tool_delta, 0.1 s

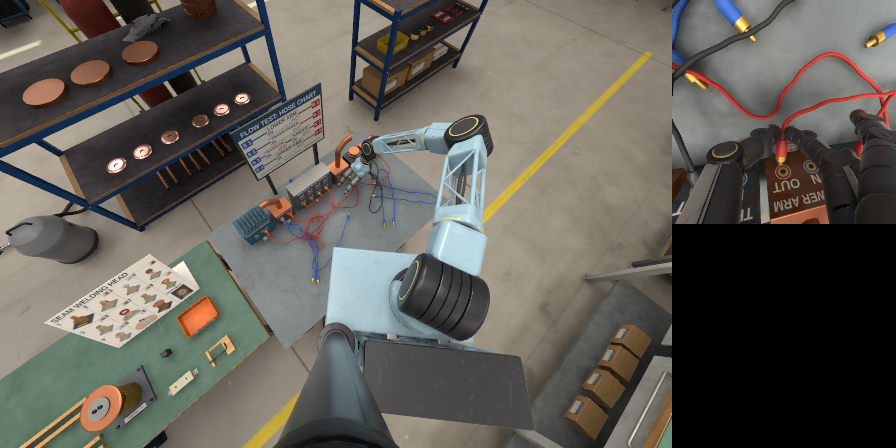R 113 1120 735, -23 97 -7, -76 -22 -61, 1, tips 0 -15 177, 30 94 176, 0 10 179, -30 94 176. Base. Head 5 68. Camera 1180, 0 92 38, 100 0 0

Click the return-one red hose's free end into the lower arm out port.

R492501501500501496499t500524488i500500500m500466481r500501500 B500500500 E499500
